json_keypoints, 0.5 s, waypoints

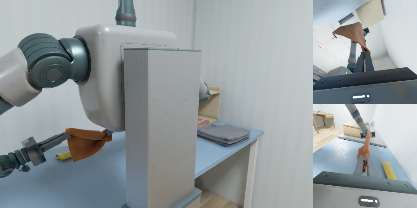R 411 -140 174, 3 95 -31, 100 -2 5, 13. L 418 65 209, -8 -96 27, 95 1 31, 5. Base. Camera -522 437 563, 69 -69 -22, -71 -71 1
{"right": {"points": [406.9, -254.5, 210.6, 394.7, -140.1, 172.9, 427.3, -140.7, 174.6]}, "left": {"points": [428.3, 180.5, 176.2, 430.2, 65.5, 212.8, 406.5, 65.4, 205.1]}, "base": [0.0, 0.0, 0.000]}

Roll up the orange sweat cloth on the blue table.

{"right": {"points": [390.6, -245.4, 206.8, 378.3, -131.3, 168.9, 407.5, -131.6, 169.8]}, "left": {"points": [391.5, 189.7, 178.1, 408.2, 74.9, 210.9, 383.7, 74.7, 213.6]}, "base": [-0.1, 0.2, 0.000]}
